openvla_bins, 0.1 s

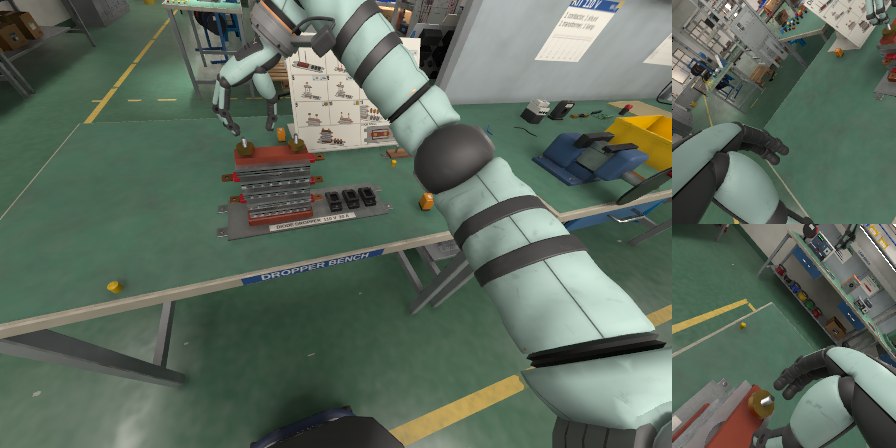R -136 -160 364, -9 65 76, -94 19 -27, 40, tips 13 13 104, 20 65 105, 6 65 105. L -453 -61 95, -9 64 76, 8 76 -64, 72, tips 12 3 105, 21 -82 105, 5 -82 105. Base. Camera 395, 9 -65 -76

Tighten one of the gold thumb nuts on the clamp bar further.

125 129 127 129 119 118 125 128 128 128 128 128 128 128 128 128 128 128 128 128 128 128 229 128 128 128 128 128 128 128 128 128 128 128 128
